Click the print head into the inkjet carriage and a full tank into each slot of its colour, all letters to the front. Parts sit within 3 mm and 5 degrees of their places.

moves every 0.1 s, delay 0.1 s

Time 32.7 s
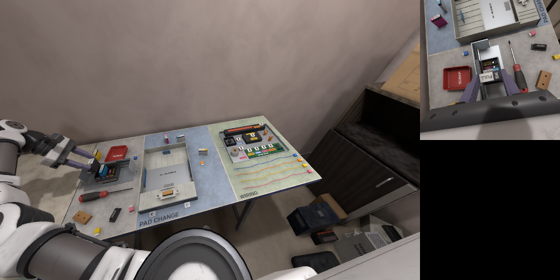C544 R374620340553584514525500403047e406576266

hold
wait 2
R499501499
R498504499
R498510499
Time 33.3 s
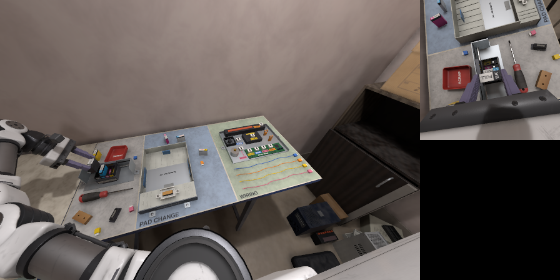C544 R374620339552584514525500403047e405576266

R499514500
R500514500
R500512500
hold
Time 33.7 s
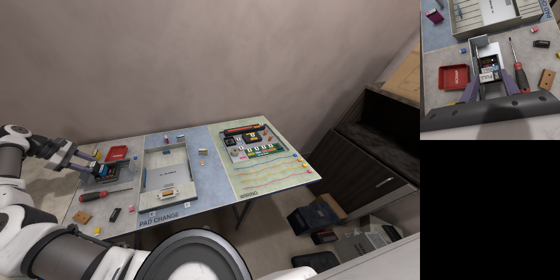C544 R374625339552584514525500403047e406578266

R500503500
hold
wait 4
R500503500
R500507500
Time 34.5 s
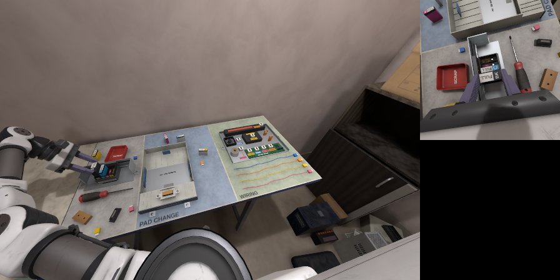C544 R374627339552584514525500403047e405579266

R500511500
R500513500
R500515500
R500514500
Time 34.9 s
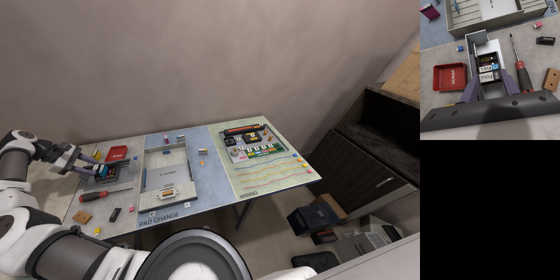C544 R374630339553584514525500403047e405581266

R500518500
R500518500500500500500
R500515500
hold
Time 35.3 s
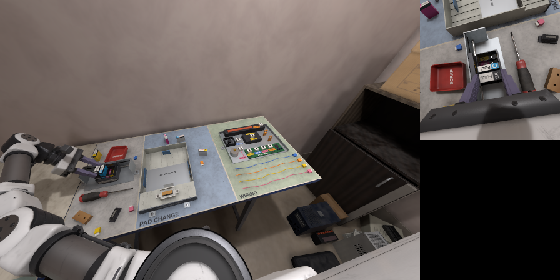C544 R373633340553584514525501403047e405583267

hold
R499508500
R499502500
R499499500
R499497500
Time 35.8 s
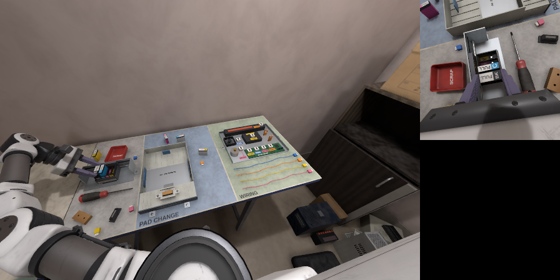C544 R374633339553584514525501403047e405583266

hold
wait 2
R499498500500500500510
R499499500
hold
